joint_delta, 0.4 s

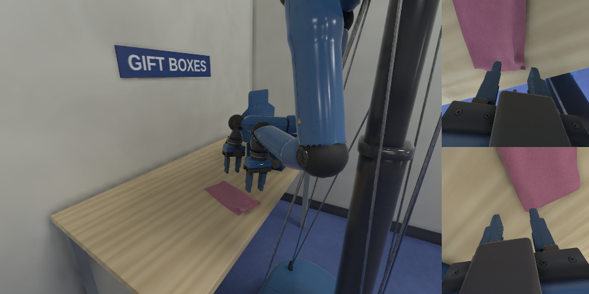R joints -30 2 92 4 -88 -117, 415 -2 68, 6 12 -99, 54 83 13, 44. L joints -43 -23 116 -7 -93 10, 251 94 68, 8 10 -99, -54 -83 -13, 44. Torso joints 797. Base. Camera -65 743 471, 56 -77 -31, -82 -57 -4

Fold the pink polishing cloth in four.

R459490526476470702500 L692477529541546152500 B500500500
